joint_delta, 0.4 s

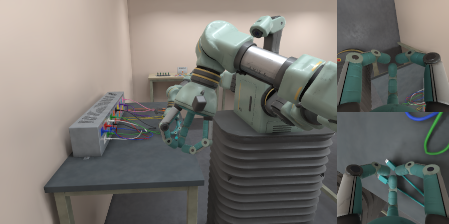R joints 97 71 -115 122 -98 53 -40, 415 -249 18, 16 47 -87, -28 -82 -50, 12, tips 0 -14 132, 13 7 133, -12 7 133. L joints 132 73 -101 120 -129 124 21, 420 409 269, 35 13 -93, 87 32 38, 12, tips 0 14 132, 12 -7 132, -12 -7 133. Torso joints 278. Base. Camera 459 829 487, -4 -95 -30, -100 4 -2

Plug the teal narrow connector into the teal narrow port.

R489489477496474464540489t500505500i495498500m505497500 L500500500500500500500501t500500500i500500500m500500501
